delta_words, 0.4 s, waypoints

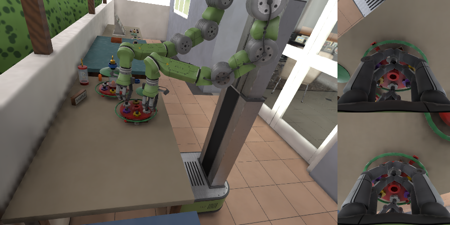R -179 522 895, -3 100 -7, 32 8 94, 0, tips 18 -7 146, 18 6 146, -18 7 146, -18 -6 145. L -32 526 840, -1 100 8, -33 7 -94, 0, tips 18 6 146, 18 -7 146, -18 -5 142, -18 9 145. Base. Camera 611, 7 54 84, 99 -13 0

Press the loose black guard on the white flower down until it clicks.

R right 1 down 21 away 1 tipaway 0t500502499i500497498m500496499r500502499 L right 3 down 3 tipright 2t500498499i500503498m500502502r500494500 B500500500
